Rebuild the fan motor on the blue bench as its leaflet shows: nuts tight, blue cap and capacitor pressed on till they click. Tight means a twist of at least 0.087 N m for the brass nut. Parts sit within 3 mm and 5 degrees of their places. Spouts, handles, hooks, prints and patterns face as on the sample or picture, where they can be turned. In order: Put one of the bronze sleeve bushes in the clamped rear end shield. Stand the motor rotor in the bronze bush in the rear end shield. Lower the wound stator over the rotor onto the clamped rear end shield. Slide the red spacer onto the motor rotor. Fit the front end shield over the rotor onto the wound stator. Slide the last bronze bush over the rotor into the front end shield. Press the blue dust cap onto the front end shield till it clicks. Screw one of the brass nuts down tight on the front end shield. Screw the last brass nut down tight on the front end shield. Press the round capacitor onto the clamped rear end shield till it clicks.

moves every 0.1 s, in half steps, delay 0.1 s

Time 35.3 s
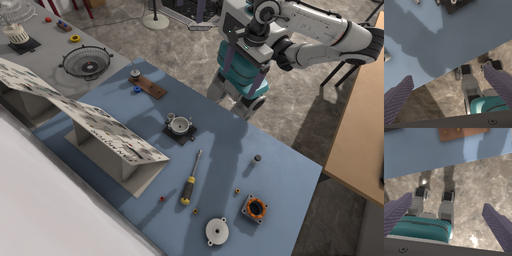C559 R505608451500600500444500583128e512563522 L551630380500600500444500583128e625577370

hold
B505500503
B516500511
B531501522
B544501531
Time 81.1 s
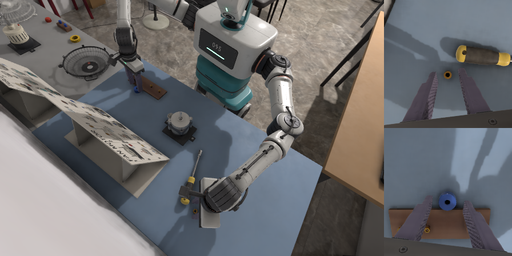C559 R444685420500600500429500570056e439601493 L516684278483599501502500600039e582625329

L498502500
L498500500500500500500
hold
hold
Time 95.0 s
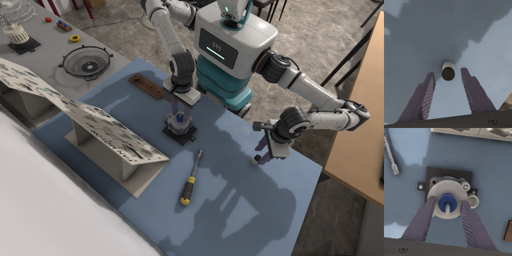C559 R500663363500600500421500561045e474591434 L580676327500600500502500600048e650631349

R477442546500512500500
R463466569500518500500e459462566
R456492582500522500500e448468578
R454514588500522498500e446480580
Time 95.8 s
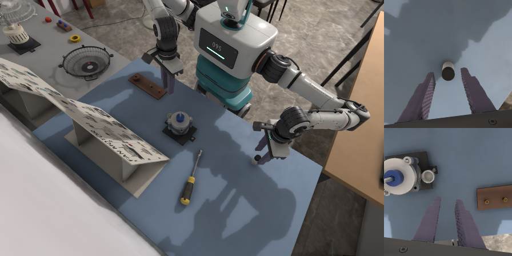C559 R486657392500600499439501579026e458580462 L580676327500600500502500600048e650631349

R459558575502520500500e464514563
R462562571502518500500e468518558
R467566562502516500500e472522549
R473566551502514500500e477524536
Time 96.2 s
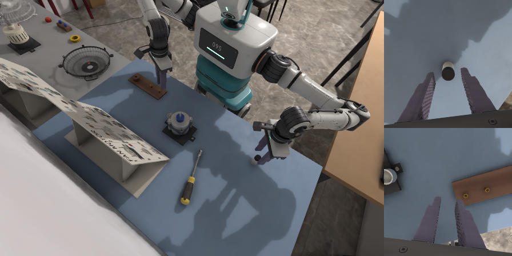C559 R477669409500600499452500588026e450583477 L580676327500600500502500600048e650630349

R482556533500508500500e483518519
R492540517500504500500
R497520505
R498506500
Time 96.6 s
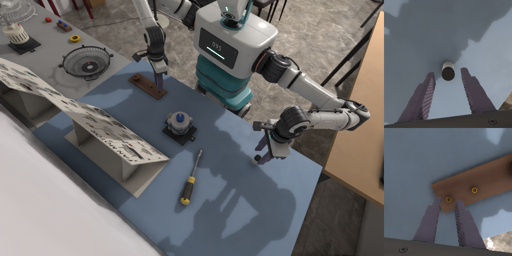C559 R473682418500600500459500591026e446588483 L580676328500600500502500600048e650630349

hold
hold
R500512500
R500524500
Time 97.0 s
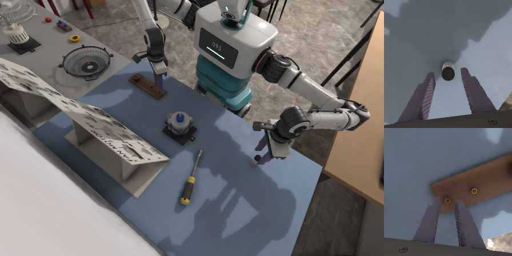C559 R473683417500600500459500591026e446588482 L580676328500600500502500600048e650630349

R502528500
R500524500
R500514500
hold
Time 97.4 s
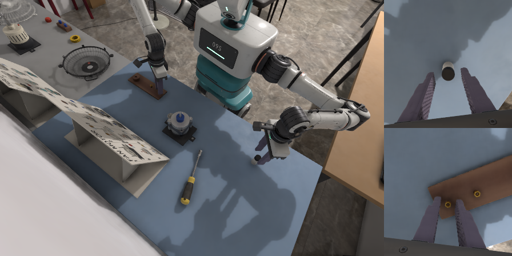C559 R473688418500600500459500591026e445590480 L580676328500600500502500600048e650630349

hold
R500500500500500500474
hold
hold
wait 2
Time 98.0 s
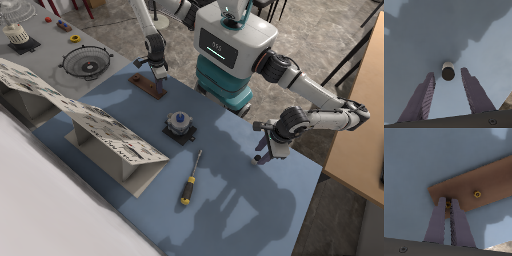C559 R473688418500600500459500591009e445590480 L580676328500600500502500600048e650630349

hold
R500496500
R500484500
R500466500
R506444493e514478512
R514446485e517476496
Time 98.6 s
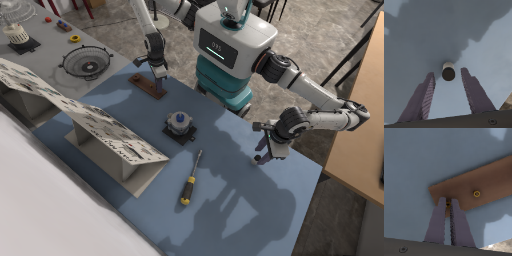C559 R473685417500600500459500591009e445589481 L580677327500600500502500600048e650630349

R527448463e523476471
R542448446500498498500e531474450
R551452434500496500500
R554460429
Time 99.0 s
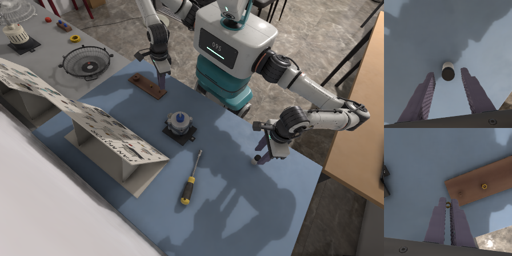C559 R478673410500600500458500591009e450583476 L580676328500600500502500600048e650631349

R557468427500498500500
R557470425e546492429
R557474423498498500500e552494430
R557478423498496500500e552502430
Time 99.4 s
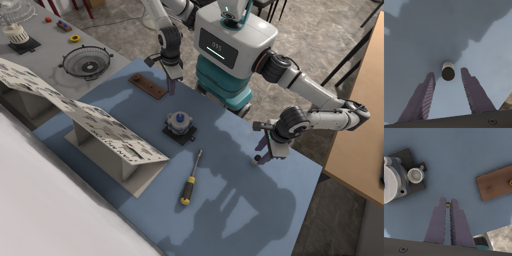C559 R491665393499600501457499590009e460581459 L580677327500600500502500600048e650630349

R557484423e554508431
R557490423498498500500e558514432
R555496427e556520437
R548504437498498500500e550522446
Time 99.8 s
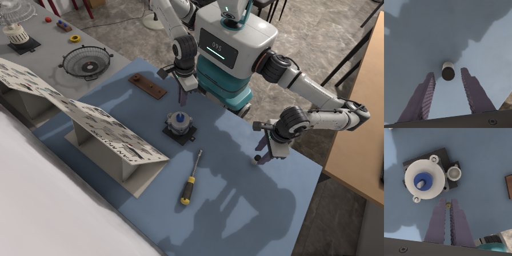C559 R503661376500600501455499589009e472582443 L580676328500600500502500600048e650631349

R533514457e536520461
R519518474
R507512487
hold
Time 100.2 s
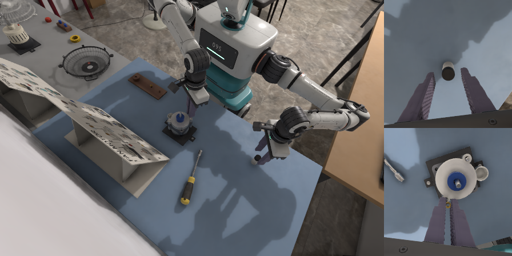C559 R511663365500600500454500589009e480587433 L580677327500600500502500600048e650631349

hold
hold
R500508500
R500516500
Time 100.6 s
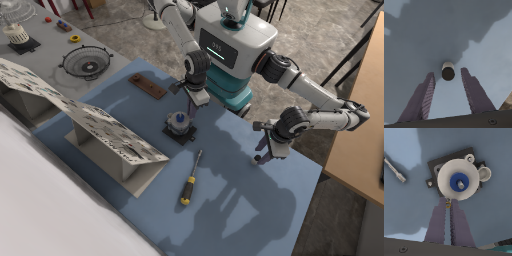C559 R511664365500600500454500589009e480587433 L580676328500600500502500600048e650631349

R500518500
R500514500
R500510500
R500510500500506500500
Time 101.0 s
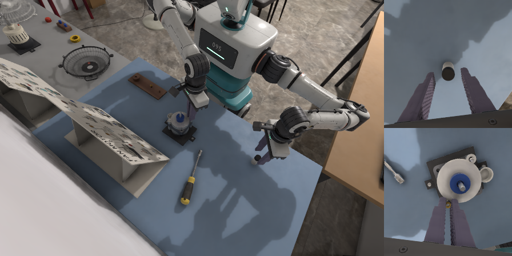C559 R511667365500600500454500589009e480588432 L580676327500600500502500600048e650631349

R500506500500544500500
R500506500500584500500e520482503
R500506500500602500500
R500506500500606500500
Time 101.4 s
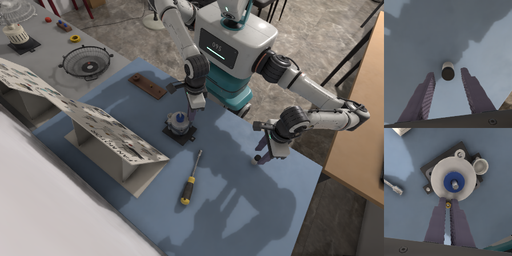C559 R511668365500600500485500599009e482586433 L580676328500600500502500600048e650631349

R500506498500606500500e512492501
R500506498500606500500e500502498
R500506498500606500500
R500506498500606500500e502498500
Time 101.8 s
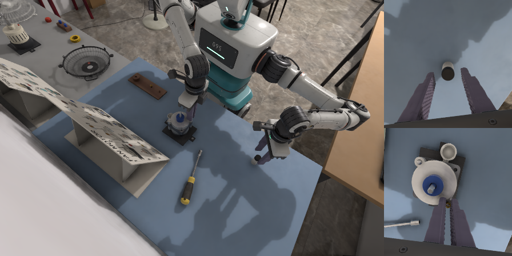C559 R511668365500600500561500579009e484584433 L580676328500600500502500600048e650631349

R500506498500606500500e492506498
R500506498500598500500e494506499
R500506498500560500500
R499506498500522500500
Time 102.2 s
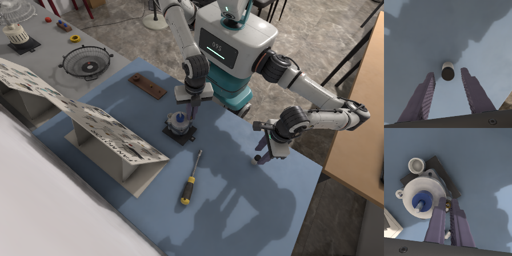C559 R511668365500600500599500513009e484584433 L580676328500600500502500600048e650631349

hold
hold
R500500500
hold
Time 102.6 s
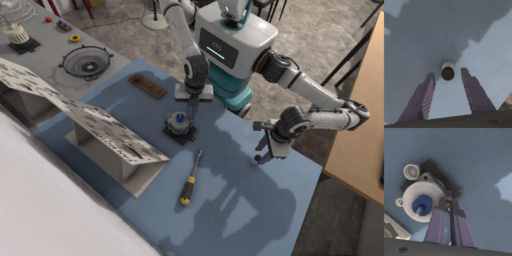C559 R511668365500600500600500504009e485584433 L580676328500600500502500600048e650631349

hold
hold
R500500498500500500510
R500500498500500500505
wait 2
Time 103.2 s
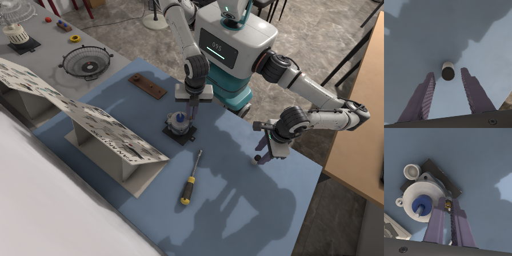C559 R511668365500600500600500504019e485584433 L580676328500600500502500600048e650631349

hold
hold
hold
Re484512496
Re465530492
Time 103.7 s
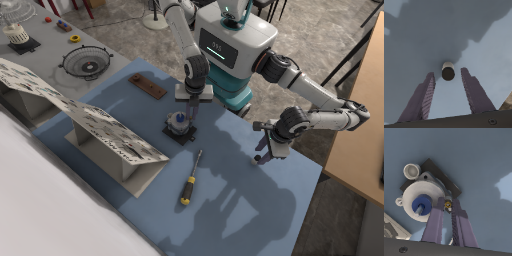C559 R511668365500600500600500504014e485584433 L580676328500600500502500600048e650631349

Re459540490
R498502501e462546489
Re464548487
R500500500e468552486
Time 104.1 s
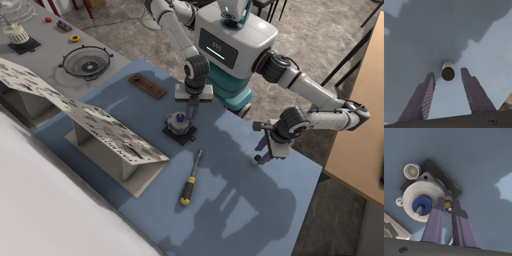C559 R511668365500600500600500504014e477592431 L580677328500600500502500600048e650631349

R497500505e471546491
R490500516e472526504
R490500506
R493500476
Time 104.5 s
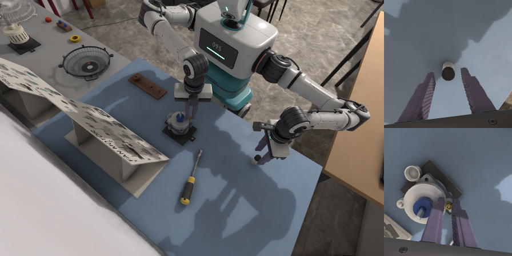C559 R511668366500600500600500504014e470601430 L580677327500600500502500600048e650631349

R501500463
R510502476
R513502507
R509500539
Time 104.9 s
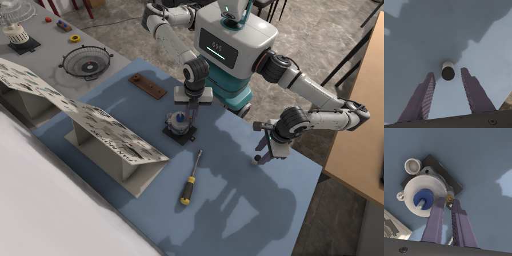C559 R511668362500600501600500504014e474603427 L580677327500600500502500600048e650631349

R498498545
R490500526
R486500490
R493502459
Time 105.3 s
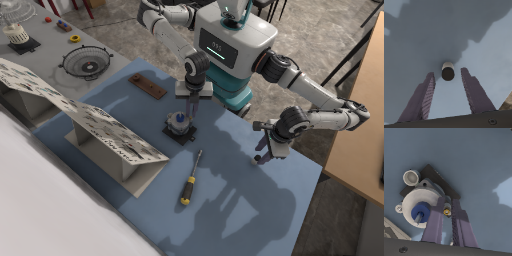C559 R511668369500600500600500504014e469601431 L580676328500600500502500600048e650631349

R501502455
R510502474
R513502505
R507500539
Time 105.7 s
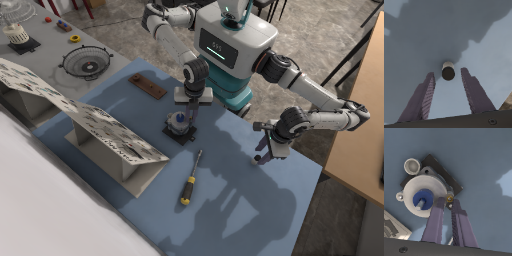C559 R511668362500600501600499504014e474603427 L580677327500600500502500600048e650631349

R498498545
R490498526
R487500495
R492502465
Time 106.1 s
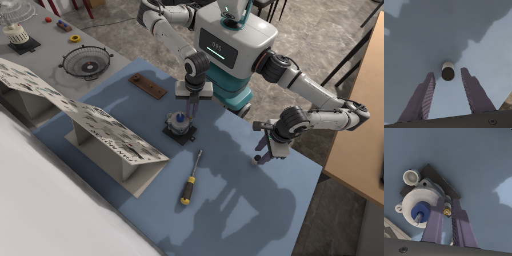C559 R511668369500600500600500504014e469601431 L580676328500600500502500600048e650631349

R496502464
R500502490
R502502509
R502500509
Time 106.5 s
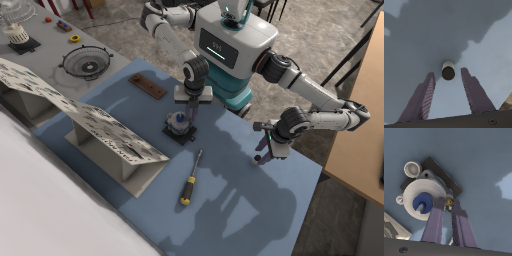C559 R511668364500600501600500504014e472602428 L580677327500600500502500600048e650631349

hold
hold
hold
R493498511
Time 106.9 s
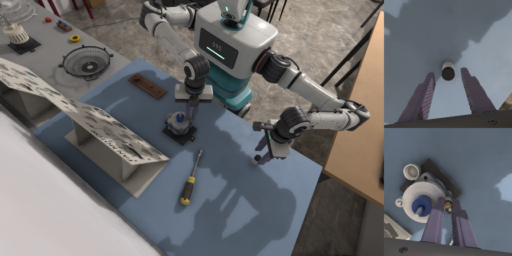C559 R511668365500600500600500504014e471602429 L580677327500600500502500600048e650631349

R488496516
R492496492
R496498466
R506500466
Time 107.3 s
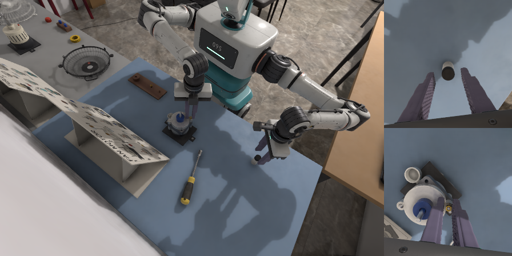C559 R511668366501600500600499504014e470602429 L580676328500600500502500600048e650631349

R513502489
R511500523
R503500546
R493500537
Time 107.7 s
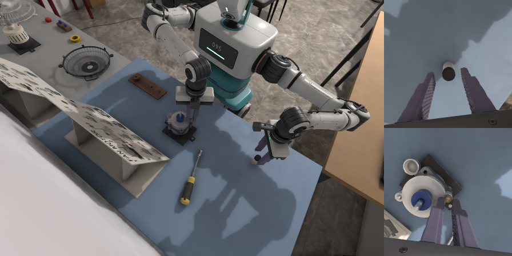C559 R512668364500600500600500504014e473602428 L580677327500600500502500600048e650631349

R485500511
R490500475
R497502454
R505502462
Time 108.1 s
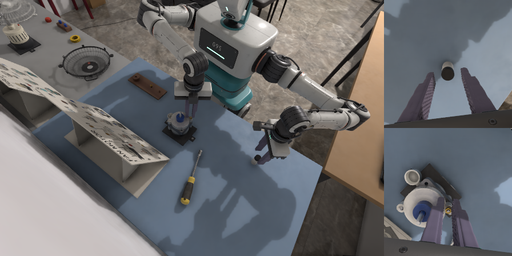C559 R511668367501600500600499504014e470602430 L580676328500600500502500600048e650631349

R513502489
R510502525
R503500546
R493500537
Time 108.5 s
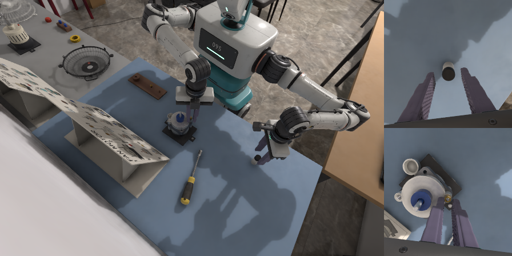C559 R512668364500600500600500504014e472602428 L580677327500600500502500600048e650631349

R487500511
R490500475
R497502452
R505502462
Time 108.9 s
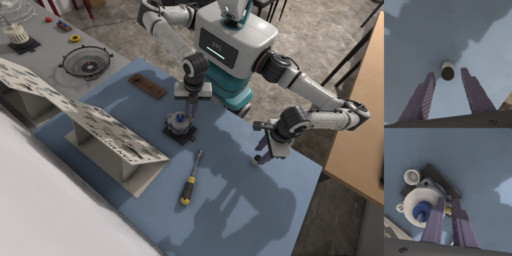C559 R511668367501600500600499504014e470602430 L580676328500600500502500600048e650631349

R513502491
R510500525
R503498546
R493498537
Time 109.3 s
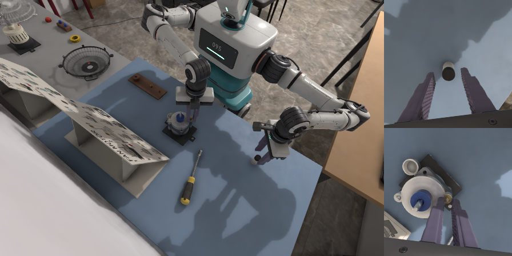C559 R512669364500600500600500504014e472603428 L580677327500600500502500600048e650631349

R487500511
R488500474
R497502454
R505502462
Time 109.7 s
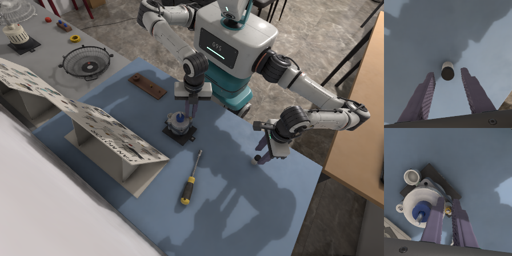C559 R511668367501600500600499504014e470602430 L580676328500600500502500600048e650631349

R513500489
R510500525
R501498546
R493498537
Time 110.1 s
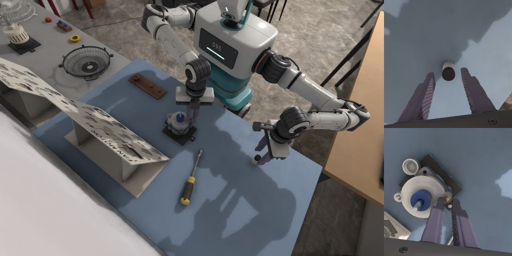C559 R512669364500600500600500504014e472603428 L580677327500600500502500600048e650631349

R485500511
R488500474
R497502454
R505502462
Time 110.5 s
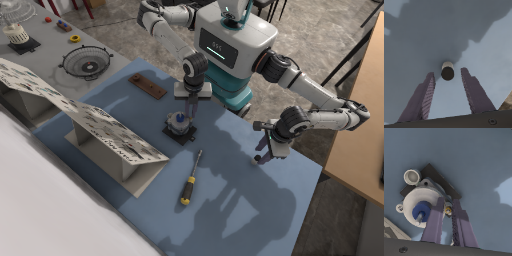C559 R511668367501600501600499505014e470603430 L580676328500600500502500600048e650631349

R513500489
R511500523
R503500546
R495498538
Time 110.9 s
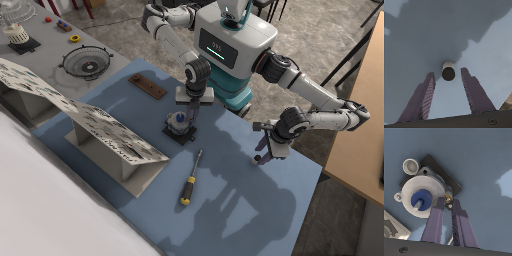C559 R512669364500600500600500504014e472603428 L580677327500600500502500600048e650631349

R487498511
R487500476
R497502454
R505502462
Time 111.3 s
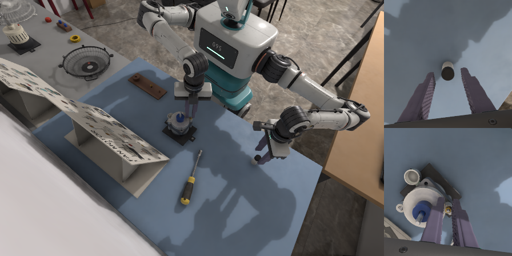C559 R511668367501600500600499504014e470603430 L580676328500600500502500600048e650631349

R513502489
R510500525
R503498548
R495498548e472486524
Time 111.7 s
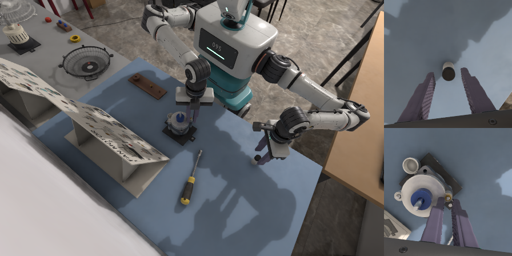C559 R512669362500600499600500504014e472603428 L580677327500600500502500600048e650631349

R486498515e487492513
R487502476
R497502452
R504502458
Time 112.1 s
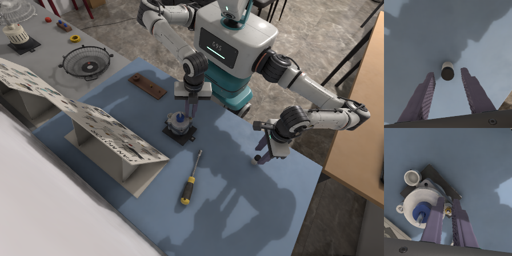C559 R511668367501600501600499505014e470602430 L580676328500600500502500600048e650630349

R512500486
R511500523
R503498546
R495498540
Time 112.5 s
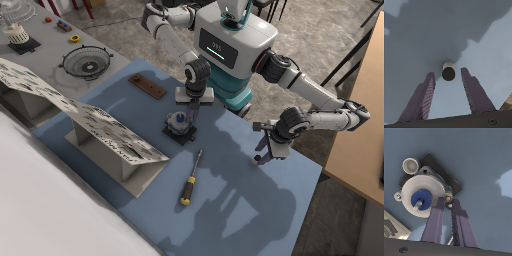C559 R512669363500600500600500504014e473602428 L580677327500600500502500600048e650630349

R487498513
R487500476
R497502454
R505502460
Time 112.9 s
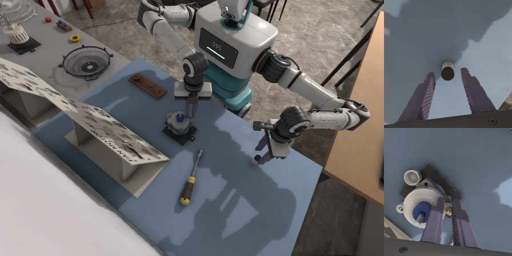C559 R511668367501600501600499505014e470602430 L580676328500600500502500600048e650630349

R512500484
R511500521
R502498544
R495498540
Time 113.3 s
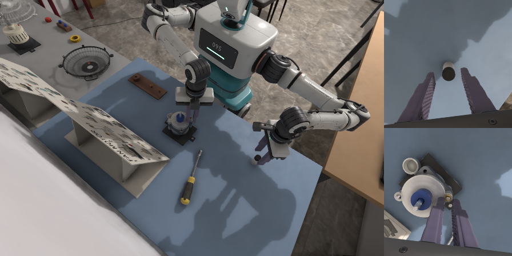C559 R512669363500600500600500504014e473602428 L580677327500600500502500600048e650630349

R487498511
R489500479
R495502462
R497502477
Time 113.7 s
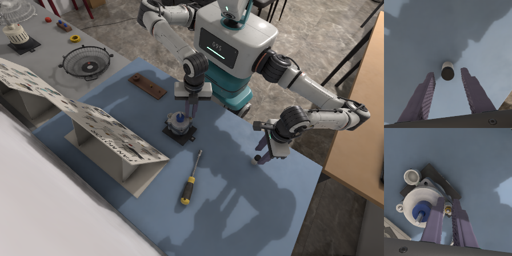C559 R511668367501600501600499504014e470602430 L580676328500600500502500600048e650630349

R501500502
R502500511
hold
hold
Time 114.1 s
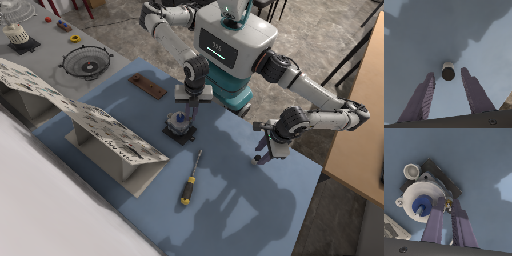C559 R511669365500600500600500504014e471602429 L580676328500600500502500600048e650630349

hold
R493500511
R490500516
R492500492
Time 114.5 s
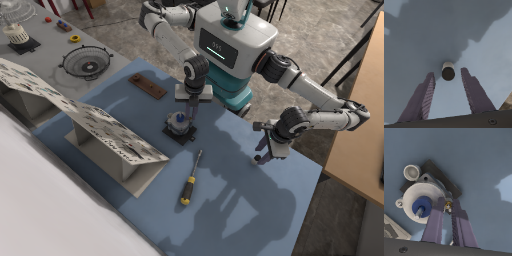C559 R511669366500600500600500504014e470602429 L580677327500600500502500600048e650630349

R494500466
R504500466
R513500489
R511500523
